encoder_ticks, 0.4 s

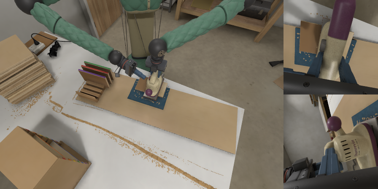R joints 96 44 -125 113 -49 -26 46, 793 -45 973, 61 76 -23, -14 -18 -97, 0. L joints 91 29 -102 100 -91 79 -136, 772 29 960, 0 1 -100, 44 90 1, 34. Torso joints 717. Base. Camera 1306 -76 1669, -49 1 -87, 8 100 -3
3136,2545,621,3338,1491,1755,2576,0,3089,2383,891,3184,1007,2947,506,34,717,0,0,2048

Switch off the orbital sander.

3138,2557,617,3345,1480,1758,2582,0,3087,2375,888,3184,1013,2944,512,24,717,0,0,2048
